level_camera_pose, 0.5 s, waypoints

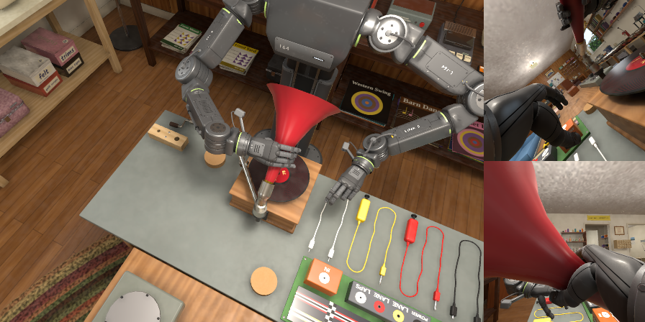R 153 680 452, 87 46 20, 46 -57 -68, 31, tips 13 11 104, 18 61 106, 4 49 106, -10 50 102, -23 74 92. L 300 839 386, -41 79 -46, 52 62 60, 52, tips 13 -7 105, 20 -72 106, 5 -71 105, -8 -34 56, -18 -33 50. Base. Camera 989, 3 85 52, 100 -3 0
R538670363587546520546443432031t500500500i500500500m500500500r500500500l500500500 L575710346459579454552562560052t500500500i500500500m500500500r500500500l500500500 B500500500

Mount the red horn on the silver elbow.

R538670363587546520546443432000t502528493i499485496m500491496r500497500l500502500 L575710347459579454552562560052t500501500m501500501
